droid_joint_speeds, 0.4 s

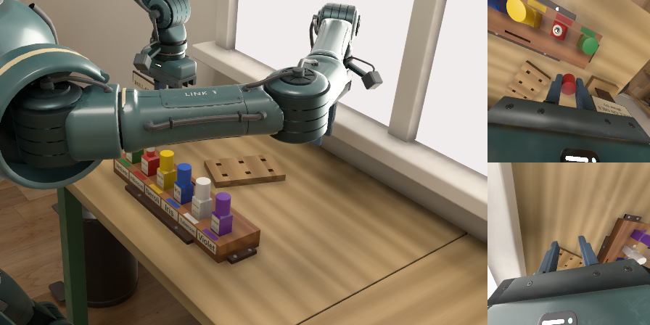R joints 94 31 -88 70 -87 95 106, 569 -200 164, -1 0 -100, -92 -39 0, 38. L joints 117 23 -118 107 -70 68 84, 410 73 129, 0 1 -100, -18 98 1, 25. Torso joints 367. Base. Camera -242 -943 699, 57 67 -49, 79 -61 7

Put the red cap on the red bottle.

[0.01, 0.00, 0.00, -0.01, 0.00, 0.01, 0.00, 0.66, 0.29, -0.34, -0.07, 0.28, 0.20, -0.30, 2.20, 1.00, -0.004, 0.000, 0.000, 0.000]
